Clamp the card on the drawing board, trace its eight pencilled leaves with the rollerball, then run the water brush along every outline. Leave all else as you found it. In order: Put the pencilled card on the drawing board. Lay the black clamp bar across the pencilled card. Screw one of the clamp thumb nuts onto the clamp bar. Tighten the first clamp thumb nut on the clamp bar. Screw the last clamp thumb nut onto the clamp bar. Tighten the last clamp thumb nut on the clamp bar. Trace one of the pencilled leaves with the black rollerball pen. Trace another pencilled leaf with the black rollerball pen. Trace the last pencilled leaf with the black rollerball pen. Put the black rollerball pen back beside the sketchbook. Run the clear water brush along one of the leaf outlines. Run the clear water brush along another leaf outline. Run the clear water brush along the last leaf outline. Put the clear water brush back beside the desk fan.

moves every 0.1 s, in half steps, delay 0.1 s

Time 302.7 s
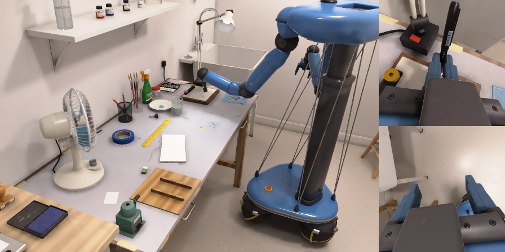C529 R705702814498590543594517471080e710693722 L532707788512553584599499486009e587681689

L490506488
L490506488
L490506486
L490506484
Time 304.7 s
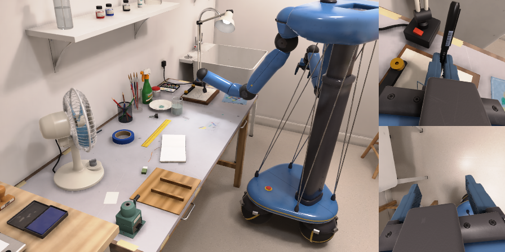C529 R705702814498590543594516471080e710693722 L531706783512553584599500486009e588683687

L511504530
L504506508
L500506498
L500506498
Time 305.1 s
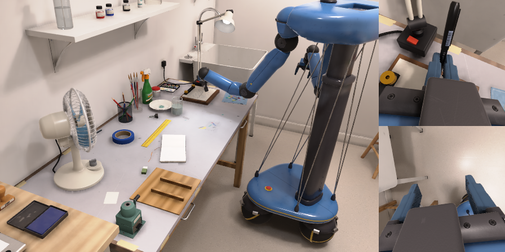C529 R705702814498590543594516471080e710693722 L533707789512553584599500486009e588681690

L500506494
L502506490
L502506486
L502506484
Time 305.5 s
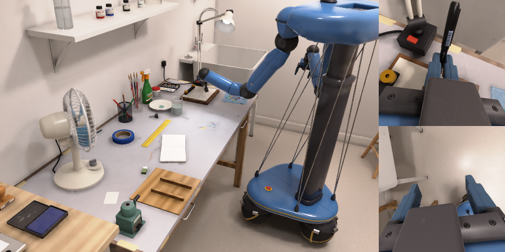C529 R705702814498590543594516471080e710693722 L534707788512552584599500486009e589682689

L502506484
L502506484
L500506484
L500506484
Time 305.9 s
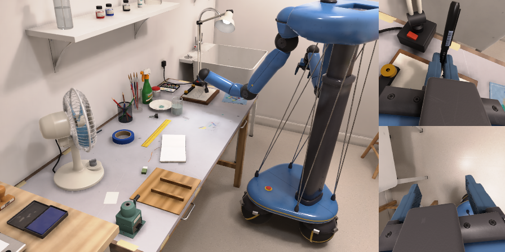C529 R705702814498590543594516471080e710693722 L534707785512552584599500486009e590683687

L497506482
L497506482
L496506484
L494506484
